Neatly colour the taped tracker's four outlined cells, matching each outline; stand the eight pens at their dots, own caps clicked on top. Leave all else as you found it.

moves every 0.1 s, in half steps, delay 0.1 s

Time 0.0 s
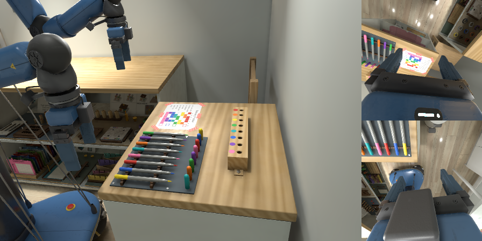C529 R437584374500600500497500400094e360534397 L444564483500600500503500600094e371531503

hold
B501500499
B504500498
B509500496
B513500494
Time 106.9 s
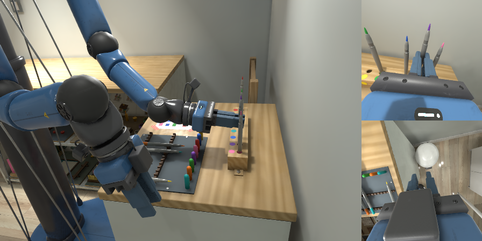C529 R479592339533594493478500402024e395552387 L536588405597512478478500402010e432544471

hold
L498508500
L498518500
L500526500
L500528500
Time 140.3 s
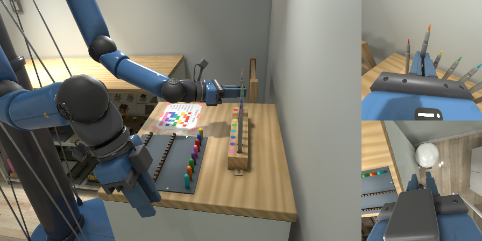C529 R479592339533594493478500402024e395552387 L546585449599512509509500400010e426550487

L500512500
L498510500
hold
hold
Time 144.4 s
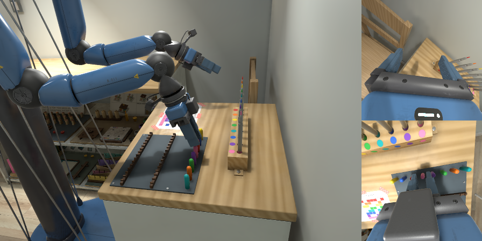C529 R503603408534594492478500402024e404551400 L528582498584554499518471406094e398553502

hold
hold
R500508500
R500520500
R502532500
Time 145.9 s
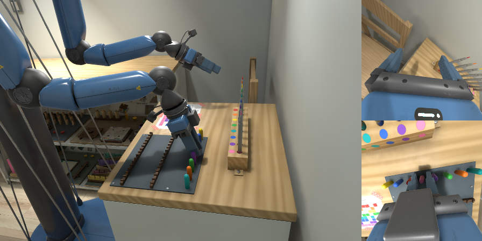C529 R503612407534594492478500402024e405551400 L528582498584554499518471406094e398553502

hold
hold
hold
hold
R500486500
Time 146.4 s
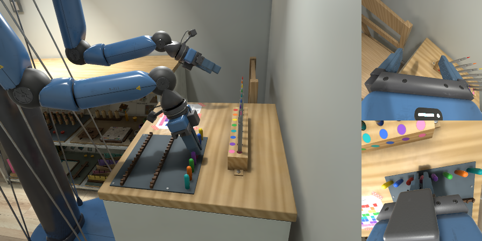C529 R503612407534594492478500402011e405551400 L528582498584554499518471406094e398553502

R500468500
R502436500
R504410499
R509398496
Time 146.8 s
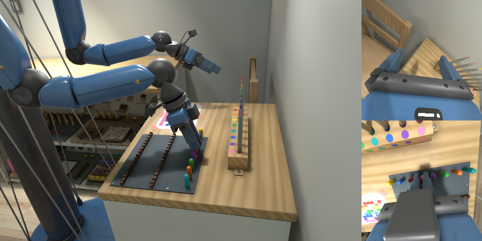C529 R503607407534594492478500402011e404551400 L528582498584554499518471406094e398553502

R519398492
R532402487
R541406481
R554414475
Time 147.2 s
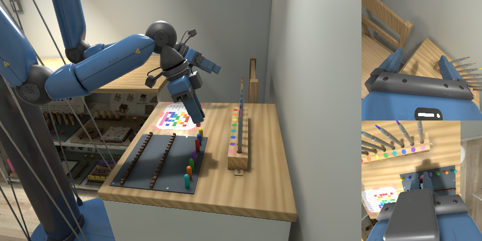C529 R506585406534594492479500402011e411548400 L527582498584554499518471406094e398553502

R566426473
R572450473500502500500
R574470475
R563488480
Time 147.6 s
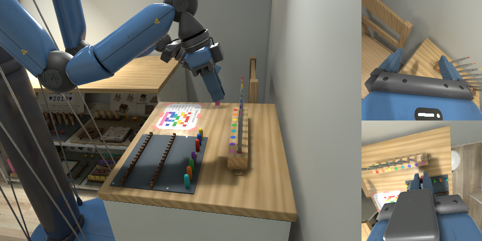C529 R521566400533594492478500402011e427541399 L528582498584554499518471406094e398553502

R544500486
R527508492
R514512497
R504510499
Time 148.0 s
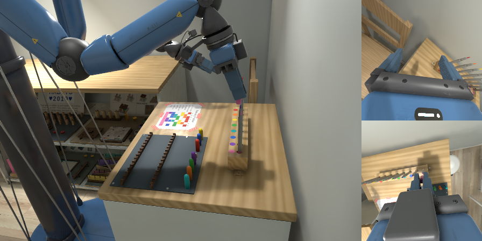C529 R532566397533594492478500403011e436535398 L528582498584554499518471406094e398553502

R500506500
R500504500
hold
hold
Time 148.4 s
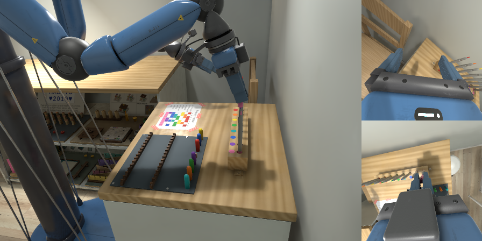C529 R533568397534594492478500403011e436535398 L528582498584554499518471406094e398553502

hold
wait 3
R502504500
R502510500
R502516500
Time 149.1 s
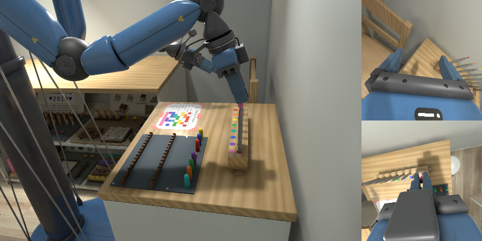C529 R533568397534594492478500403011e436535398 L528582498584554499518471406094e398553502

R500520500
R500522500
R498522500
R498518500
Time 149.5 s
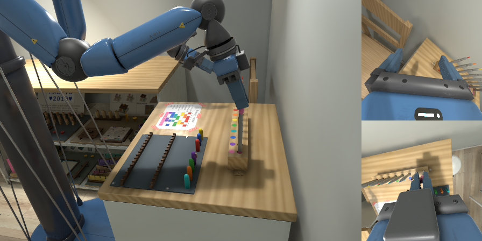C529 R533572396534594492478500403011e436536398 L528582498584554499518471406094e398553502

R500512500
R500506500
hold
hold
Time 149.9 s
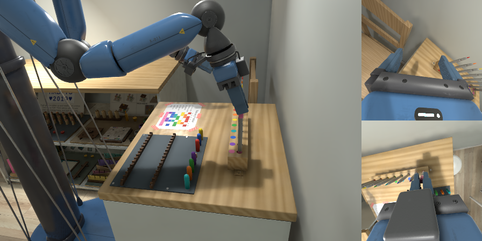C529 R533575397534594492478500403011e435536398 L528582498584554499518471406094e398553502

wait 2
R500506500
R500514500
R500518500
R498518500
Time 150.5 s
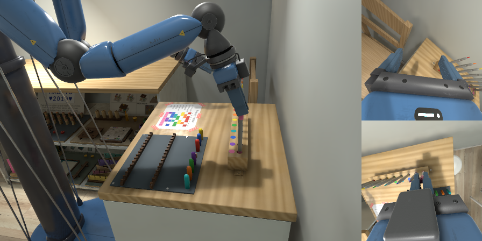C529 R533577397534594492478500403011e435536398 L528582498584554499518471406094e398553502

R498520500
R500520500
R498528498
R498534498 L502502500
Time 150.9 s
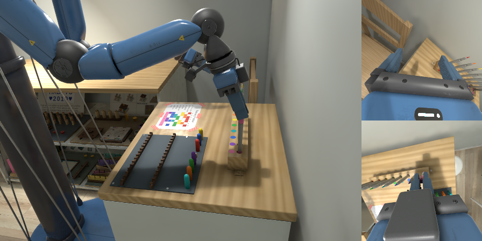C529 R533579397535594492478500403011e434536398 L527582498584554499518471406094e398553502

hold
hold
R500522498
R498510498
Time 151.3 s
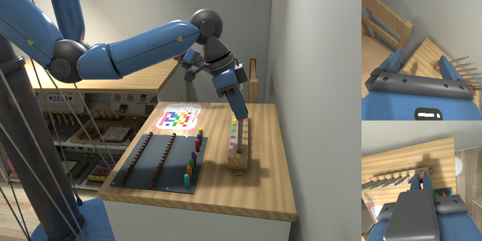C529 R533579397535593492478500403011e434536398 L527581498584554499518471406094e398553502

R500500498
R500490498
R500486500
R500486500
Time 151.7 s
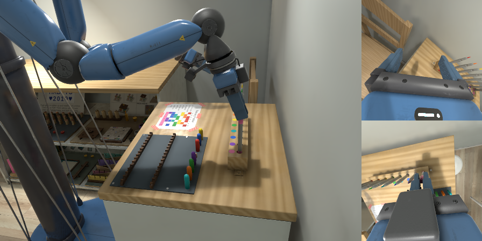C529 R533579396533594492478500403011e434537398 L528582498584554499518471406094e398554502

hold
R500496500
hold
hold
